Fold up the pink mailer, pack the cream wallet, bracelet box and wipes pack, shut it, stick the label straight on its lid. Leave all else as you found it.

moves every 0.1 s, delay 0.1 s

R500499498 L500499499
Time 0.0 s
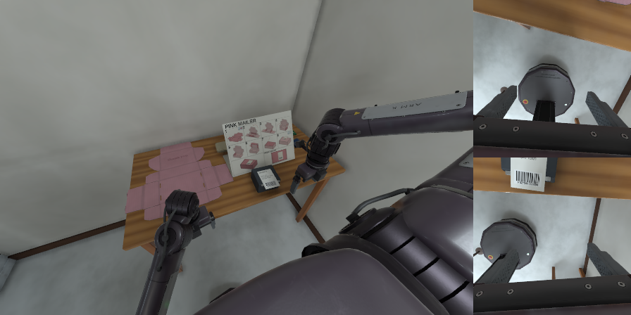C545 R566636346500600500587500549110e603523297 L463652305500600500587500549110e448631221 E471545

B503501500
B511503499
B522505498
L497501501 B533508497
B541510497
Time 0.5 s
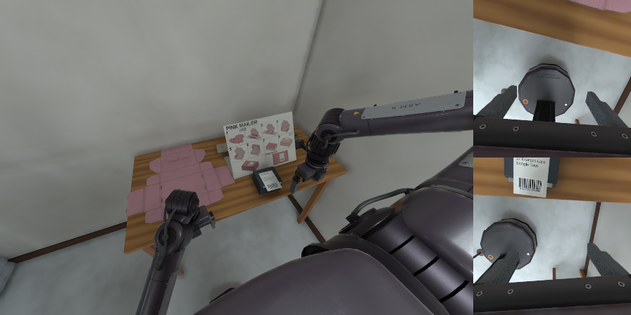C544 R565636347500600500587500549110e603523298 L462652306500600500587500549110e448631222 E471545

R497500502 B546511497
B549511497
B548511496
B545511496
B540510497
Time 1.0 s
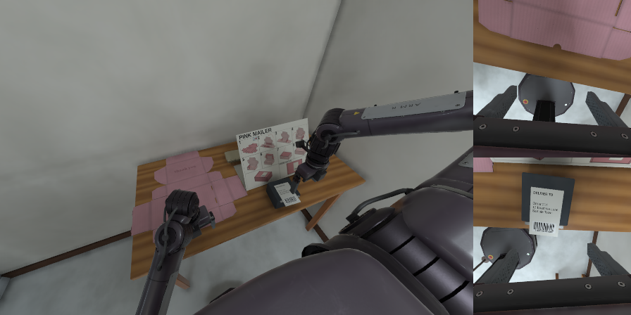C545 R566636346500600499587500549110e605523295 L463653305500600500587500549110e450631219 E471545

B532507498
B522505498
B512503499
hold
hold
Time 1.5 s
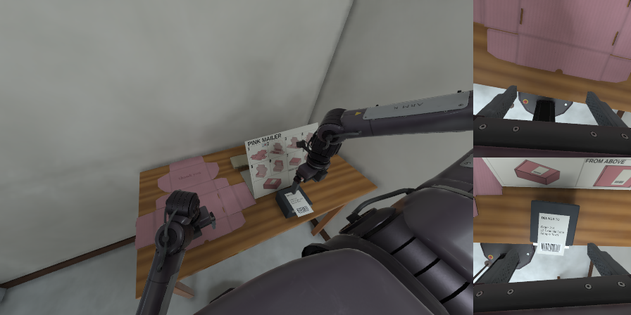C545 R567636345500600499587500549110e604522295 L464652304500600500587500549110e449631220 E471545

hold
hold
hold
hold
hold
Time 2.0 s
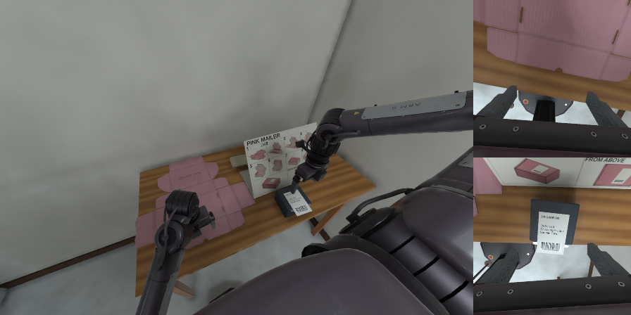C545 R566636346500600500587500549110e603523297 L463653305500600500587500549110e448631221 E471545

hold
hold
hold
E509503
E532512
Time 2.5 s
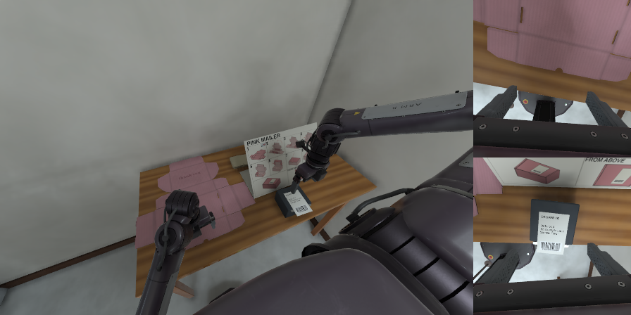C545 R566636346500600500587500548110e603523297 L463652305500600500587500548110e448631222 E471545

E563523
E588532
E595534
E581529
E551518
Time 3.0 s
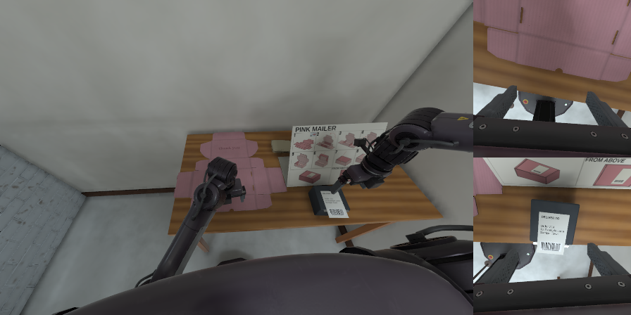C552 R603634314500600500599500513110e619521255 L492650314500600500599500513110e448628242 E493552

hold
hold
hold
hold
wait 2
R486499502504492503460 L491503507507503497460
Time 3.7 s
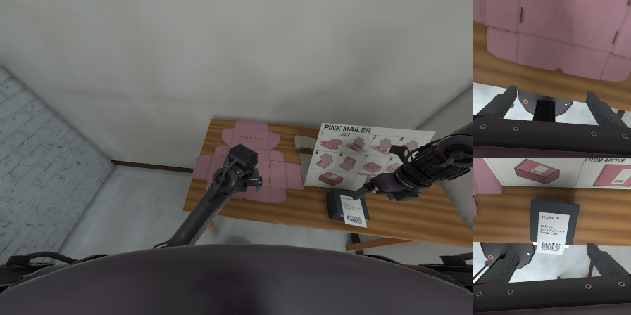C555 R612633301500600500600500500110e621520240 L503649314500600500600500500110e449628249 E500555

R473500505509484506460 L483506515514505495460
R467499505510482508460 L479506518517506495460
R467499505510482508500 L480506518517506494500
R469500506510482508460 L481507518516506494460
R469500506510482508460 L482506518516506494460
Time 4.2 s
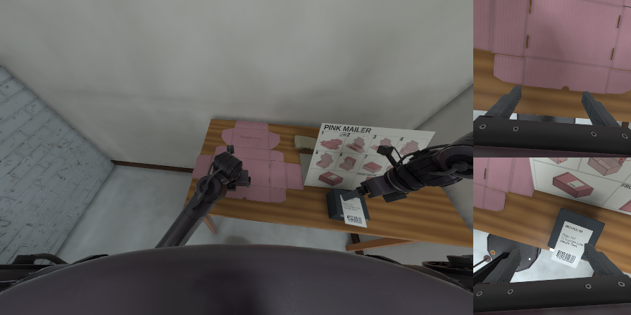C555 R600633304488599512596509526093e621520236 L495652322509597523599493491089e439629242 E500555

R469499506510482508460 L482505518517506494460
R469499506510482508460 L481504517517506494460
R469499506510482508460 L481502517517505494460
R470498507509482507460 L481500519517506494469
R474499508505482501463e506514512 L478499521514507494500e523498483
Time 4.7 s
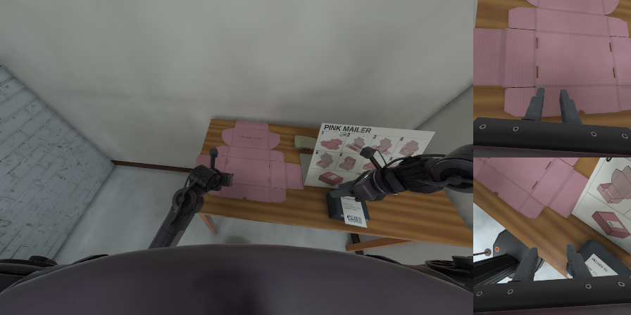C555 R583633307467592522579514560037e623523234 L485655333523584549596487476017e433627226 E500555

R479501508502483495500 L477499522511508494500
R485501506500488494500 L480498518507508495500
R490500504499492494500 L485497512502507496500
R493499502499494495500e507526509 L487497509500506497500e503504524
R493499502499494495500e508538507 L487496509501505497500e489504526
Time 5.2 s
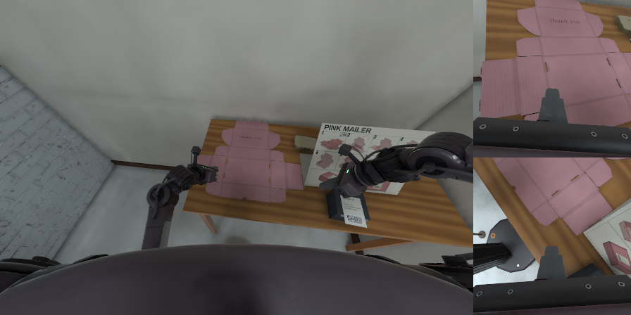C555 R573634311466593516560508579000e626533241 L475654343539571558590483461000e446628225 E500555

R492500503499494495500e508564506 L486496510500505497500e488503527
R496500502499495495500e503580503 L487497511500506497500
R499500501499496496500e497567506 L488496511500506497500
R495499501499494495500e494543515 L489495510500506497500e485499525
R492499501499493495500e494522521 L488495510500506497500e479497523
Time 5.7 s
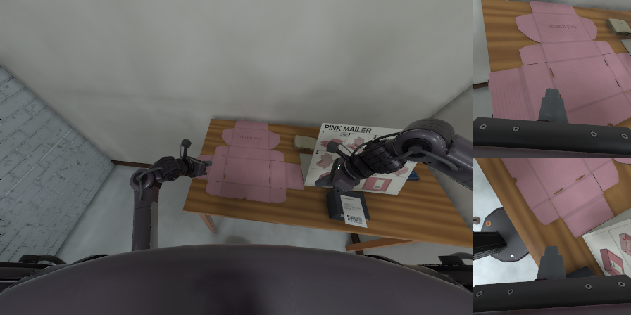C555 R570634314472595511552505585000e629563244 L468653349549569554585478451000e441629239 E500555

R492499503499494495500e496507522 L487495510500505497500e476496522
R493500503499494495500e497498522 L487495510500505497500e475495520
R494499504499494495500e497492521 L490495509501506497500e477494520
R495499504499494495500e497489521 L493494508501506497500e480493519
R495499504499494495500e496488521 L495494507500506497500e482493518
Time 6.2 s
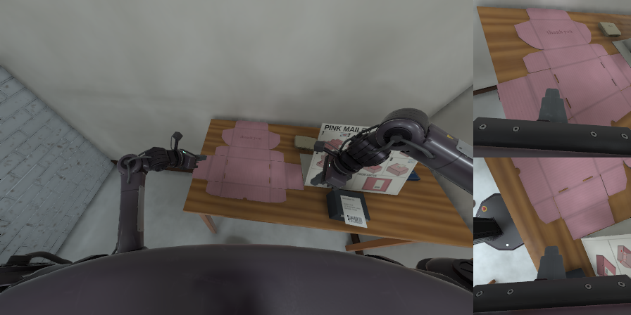C555 R567634315480598506542503591000e627566255 L463650355558565549578474442000e429627251 E500555

R495499504499494495500e495488521 L496494507500506497500e483492518
R494500504499494495500e494489521 L496494508501506497500e484491517
R494500504499493495500e493488522 L496494507500505497500e485490517
R491500507499490493500e487484532 L498495506497503501500e485489519
R488500511498488490500e480478543 L501495507493500506500e484486523
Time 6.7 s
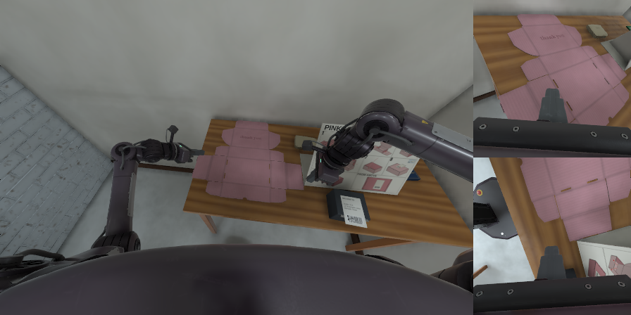C555 R565634318489599502531501595000e624559266 L460647359567562542569470434000e420622259 E500555

R487501515498498493500e478480539 L503496506490498510500e482483525
R485502518499513498500e483490527 L505498504489497513500e482480528
R484503518499521502500 L507498501489496514500e486477530
R485503518499522504500 L510496500489495514500e488472534
R485504519500522504500 L513496499489495514500e487463539
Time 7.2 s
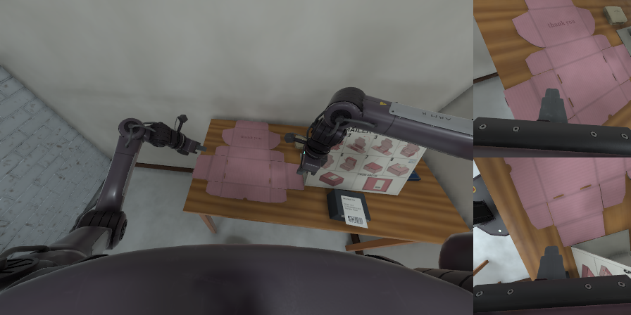C555 R557635327497600499538502592000e615552282 L463646362552580531577473442000e411612272 E500555

R485504520500522503500 L514496498488496513500e489454543
R485504520500522503500 L515497498488496513500e496447546
R485504520500521503500 L516498497488495514500e507444546
R485503519499521503500 L517496496488495514500e520442544
R485503519499522503500 L518495495489496513500e532441541
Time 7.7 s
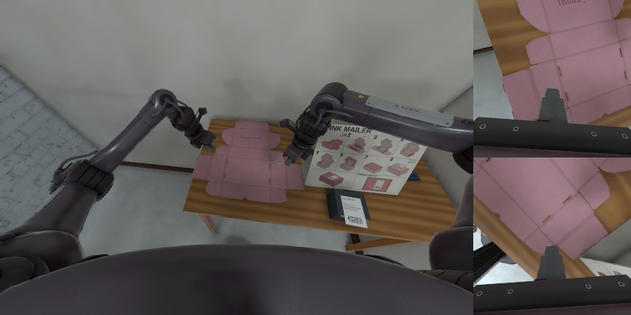C555 R549638338491600501573506569000e609554290 L471645362527595515588483455000e408587295 E500555

R485504520500522503500 L517495496489496514500e543443534
R485504520500522503500 L516495496488496514500e557449528
R485504520500522503500e485502512 L516495496488496514500e569457520
R486503520500521503500e484495513 L515495496489496514500e578464511
R491501512500514502500e489494509 L510494498494497509500e556479504
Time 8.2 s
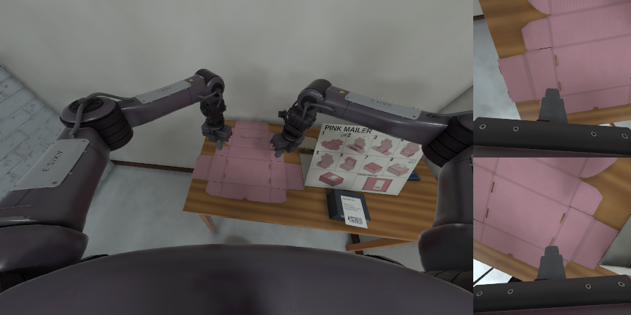C555 R540641350486599504594512532000e601557296 L481643360500600494594497465000e432558312 E500555

R496500503 L503495499e525494499
Re498501502 Le508502501
L496501496500500500500
hold
hold
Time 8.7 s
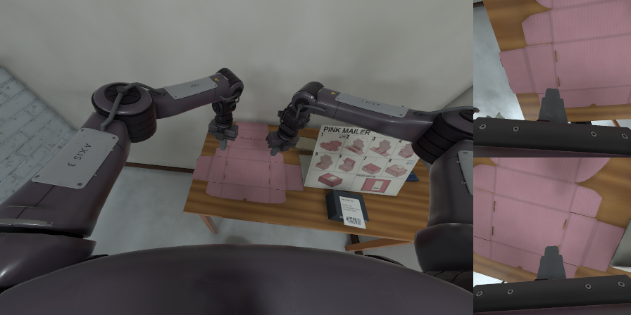C555 R538644353485599506597514520000e599557298 L483643361492599488594503467000e445555312 E500555

hold
R500498498
L499499496
R499498498
L498499497
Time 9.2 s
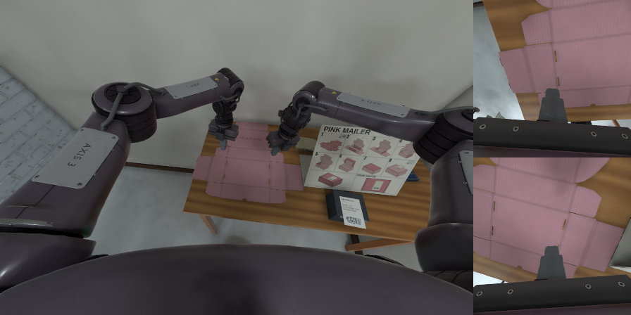C555 R538643353485599506597514520000e598557298 L483643360492599488594504467000e445554312 E500555

hold
hold
R497519496500500498500 L503519495503500497500e494503499
R494538493500500497500 L506538491506500494500e484505500
R493546492499499496500 L507546489507500493500e483515500
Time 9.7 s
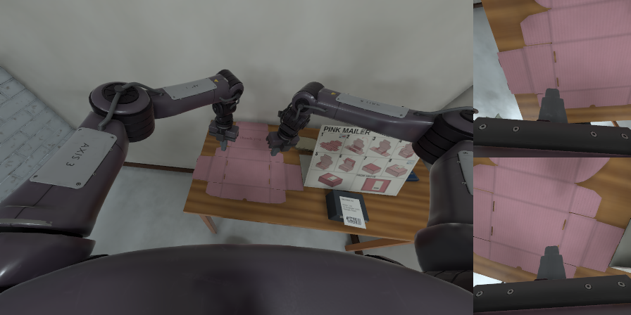C555 R538646353486599506597513520000e598558299 L484647360494599490595503468000e443555312 E500555

R493544493499499495500 L507544490507499493500
R494543493500500496500 L507543491506499494500
R496541494500500497500 L506540493506500494500
R498535496 L504535494
R499527498 L501528497
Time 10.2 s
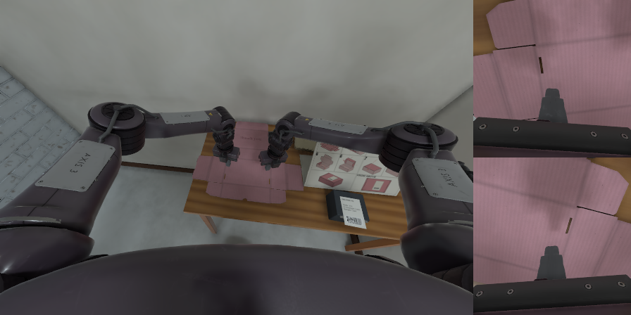C555 R535671349493600504598506521000e590570302 L489671355506600502595495468000e435566311 E500555

R500520499 L501520498
R500514499e492505502 L499514499
R499507498 L499506499501500500500
hold
hold
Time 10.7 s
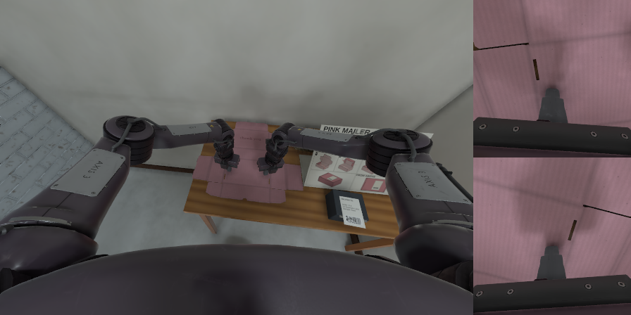C555 R535681350493600504598506521000e586574304 L489681356507600504595495468000e437572311 E500555

R495504493500498500500 L494505490499498500500
R490504487500496500500 L489505480500496500500
R486505482499495500500 L484505473499495500500
R484505480499495500500 L483505472499495500500
R484505480499495501500 L483505472499495500500
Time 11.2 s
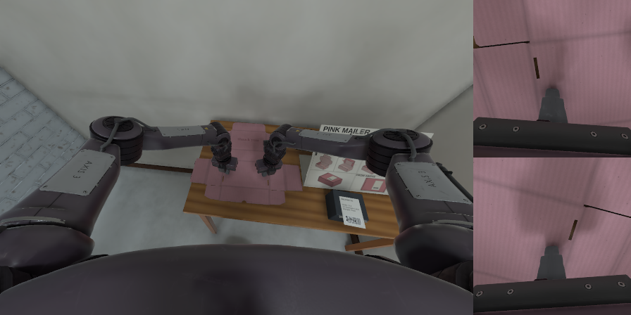C555 R532681347494600505597505526000e585574303 L486680350507600505596495472000e429572309 E500555

R485505481499495501500 L484505472498495500500
R486505481499494500500 L485505473498495500500
R486505481499494501500 L485505474498495501500e485501495
R485505481499495501500 L485505473498495501500e486501495
R486505482499496501500 L485505474499495500500e485502494
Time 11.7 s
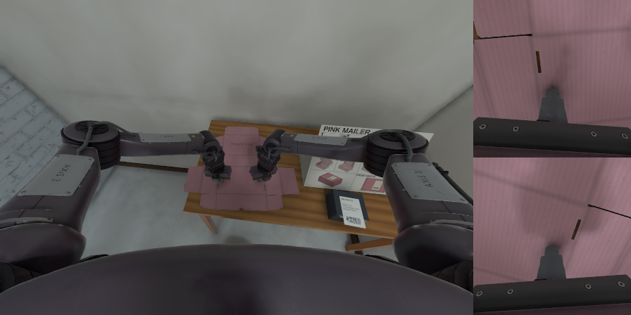C555 R525681340494600504593504535000e585575303 L480680338507600505598494482000e418572307 E500555

R490505486499497501500 L489505482499497500500e490503495
hold
hold
hold
R503487501498502500500 L497488501
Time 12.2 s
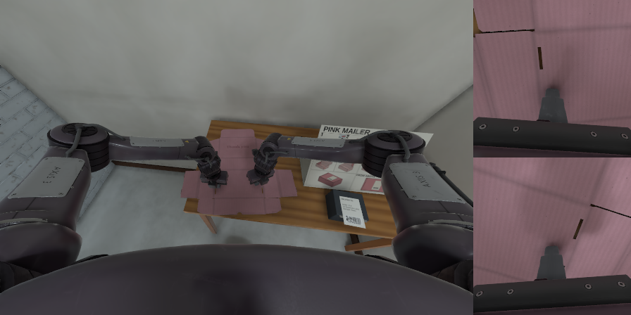C555 R522681336493600504592504539000e584575304 L476681333507600505599494486000e413572305 E500555

R511472509498505500500 L498473508498499500500
R523475523499509499500e508484501 L502476525498496498500
R533490530499512498500e502490502 L505490536498495496500
R538498536499514498500 L506497543498494496500
R538499537498514498500 L505499545498494496500e527501509
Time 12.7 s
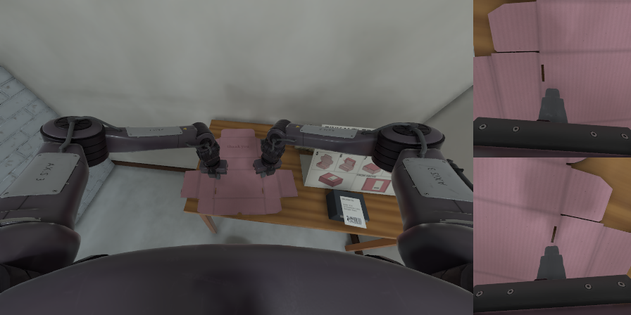C555 R532672345496600502596504527000e588570304 L477672342509600503599491491000e415568306 E500555

R538499536498514498500 L504502542498494496500e531503508
R534500533499513498500 L504504537498495496500
R523512522500509498500 L502513521499497498500
R512523511500505499500 L500520507
R503521504 L498521499
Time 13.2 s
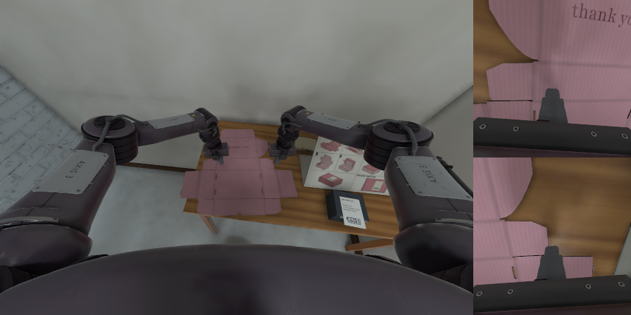C555 R550675362499600500600501503000e582571304 L479676362516599499599484501000e429572309 E500555

R499514500 L499515499
R498506498501500499500 L499509498
hold
R499502500
hold
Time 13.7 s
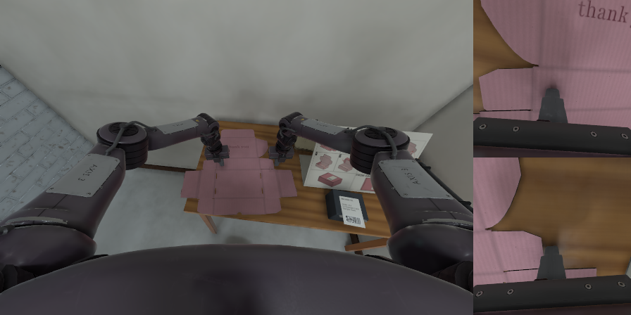C555 R551682365500600501600500501000e578575307 L479681364516599500599484501000e433575310 E500555

hold
R496501500
R493500500
R490499500
R491499500
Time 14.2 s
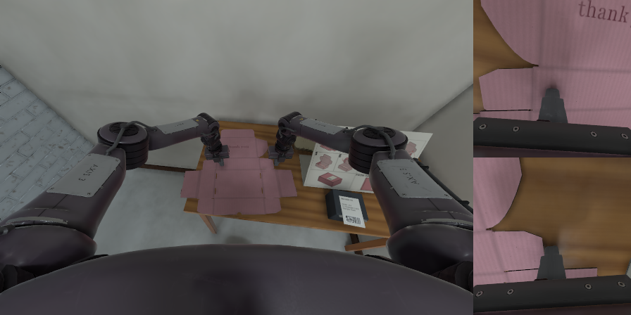C555 R550682365500600500600500501000e577575307 L479681364515599500599485501000e433575310 E500555

R493499500
R493499500
R493497500500500503500
R493494500500500506500
R492491500500499512500
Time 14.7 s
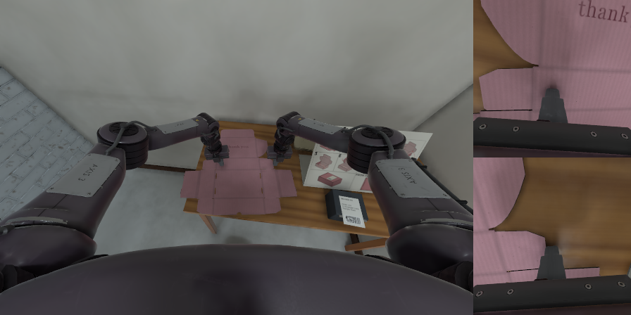C555 R549681365500600500600500501000e576575307 L479681364515599500599485501000e433575310 E500555

R491488500500499518500
R489486500500500520500
R486484499500500520500
R483483500500499520500
R480485500500499519500
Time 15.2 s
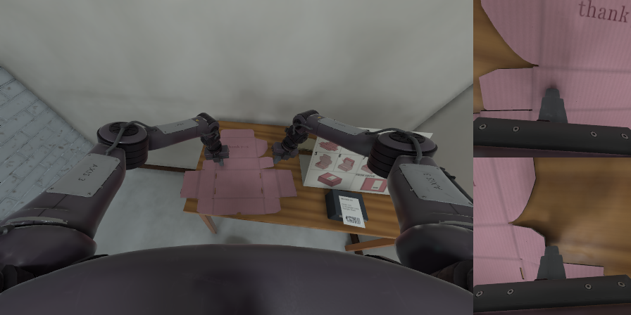C555 R547675365472596500596528500000e588575302 L479681364515599500599485501000e432575310 E500555

R477488499500499514500e504501498
R479492499
R475496500500500495500 L498509498
R469500500500500486500
R465503499500500482500
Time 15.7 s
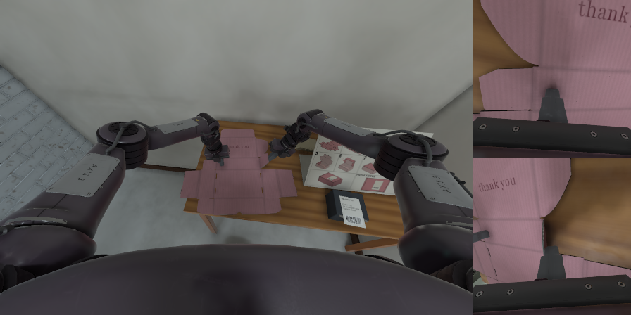C555 R537670365458591500591542501000e590575301 L479681364515599500599485501000e433575310 E500555

R465507499500500482500
R471514500500500485500
R478519500500500490500
R486518499500500494500
R492514499500500496500
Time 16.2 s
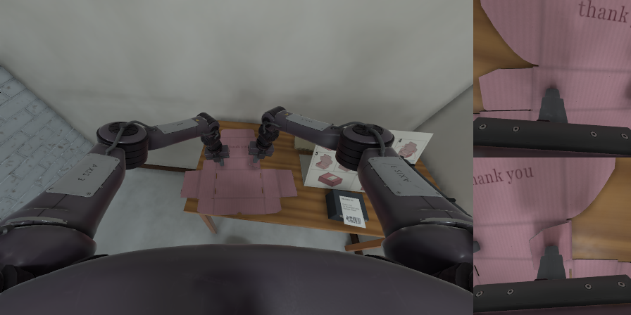C555 R521676365484599500599516501000e569576309 L480681364516599500599484501000e433575310 E500555

R497508500
R495501500
R477495500501500503500
R460493499500500504500
R468499499500500502500
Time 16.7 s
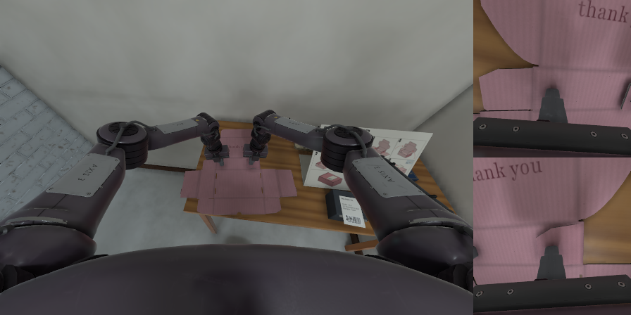C555 R514678365486599500599514501000e561578309 L479681364515599500599485501000e433575310 E500555

R485507499 L498506498
R497513500 L495492498
R501513500 L488478498500500502500
R501508498 L475478498500500504500e484482502
L462489498500500507500
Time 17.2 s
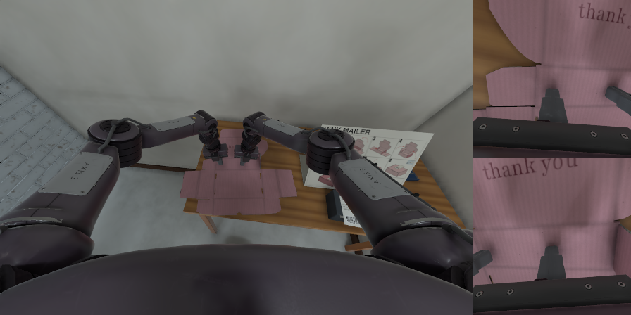C555 R505681364484599500599516501000e553579308 L477676363515599500599485501000e429572309 E500555

L457496500500500509500
L457498500500500508500
L458501499500500506500
L461504499
L476503499
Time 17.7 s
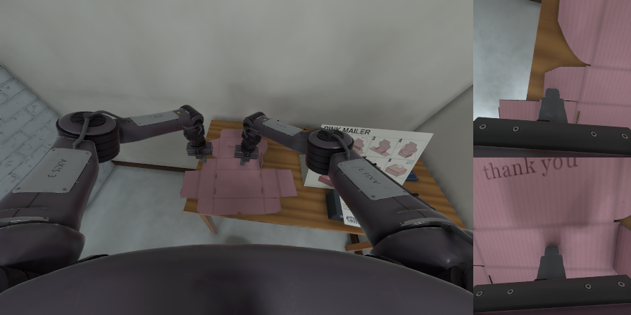C555 R506681365485599500599515501000e553580309 L455673363501600500600499501000e419567308 E500555

L492501499
L501500500500500501500
hold
L501500499
L500501499
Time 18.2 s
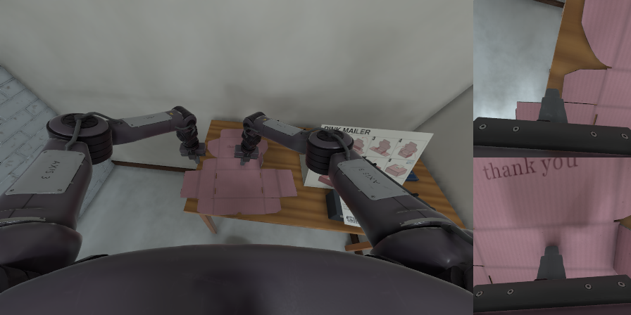C555 R506681365485599500599515501000e553580309 L449674363500600500600500501000e417567307 E500555

L500509499
L501517499
L502517499
L503512500
L505506500e510502502
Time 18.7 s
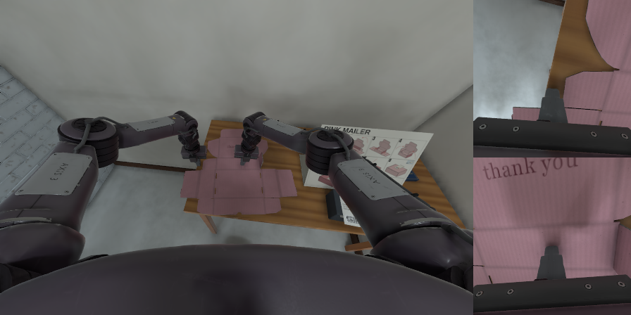C555 R506681365485599500599515501000e553580309 L449680363500600500600500501000e419571307 E500555

L507501500
L509501500
L508501499
L506501499
L504500499
